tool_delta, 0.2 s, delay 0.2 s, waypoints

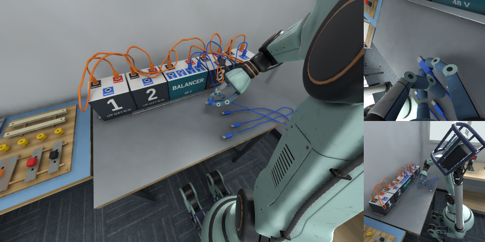R 130 357 369, -66 73 -16, 68 68 29, 21, tips 0 28 102, 13 2 149, -13 2 149. Base. Camera 448, 0 81 59, 100 0 0

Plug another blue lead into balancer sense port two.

R526472489477498461485t500500500i480498491m519498491 B500500500
